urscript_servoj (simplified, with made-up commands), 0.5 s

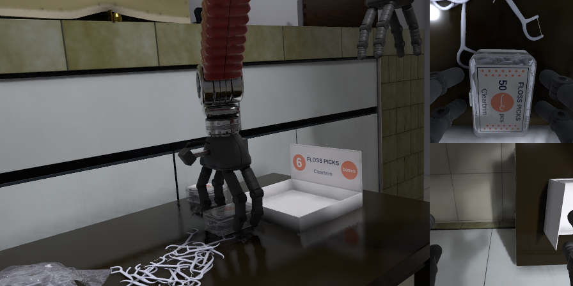R joints 131 15 -83 101 107 -98 -2, 511 13 295, 0 0 -100, 0 100 0, 126, tips 18 -74 147, 18 74 147, -18 74 147, -18 -74 147. L joints -35 135 21 95 -66 44 26, 596 400 22, 0 0 -100, 100 -2 0, 73, tips 18 45 147, 18 -45 146, -18 -45 147, -18 45 147. Torso joints 86. Camera 61 794 260, 81 -57 -15, -58 -81 -8
right: servoj([2.2895, 0.2692, -1.4426, 1.7588, 1.8667, -1.7135, -0.0428])
right: rq_move(0)
right: set_thumb([0.018, -0.074, 0.147])
right: set_index([0.018, 0.074, 0.147])
right: set_middle([-0.018, 0.074, 0.147])
right: set_ring([-0.018, -0.074, 0.147])
left: servoj([-0.6028, 2.3641, 0.3670, 1.6606, -1.1441, 0.7735, 0.4514])
left: rq_move(107)
left: set_thumb([0.018, 0.045, 0.147])
left: set_index([0.018, -0.045, 0.146])
left: set_middle([-0.018, -0.045, 0.147])
left: set_ring([-0.018, 0.045, 0.147])
set_torso([0.086])

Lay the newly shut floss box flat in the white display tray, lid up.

left: servoj([-0.6053, 2.3651, 0.3679, 1.6582, -1.1437, 0.7726, 0.4505])
left: rq_move(178)
left: set_thumb([0.018, 0.033, 0.146])
left: set_index([0.018, -0.031, 0.146])
left: set_middle([-0.018, -0.032, 0.146])
left: set_ring([-0.018, 0.031, 0.146])
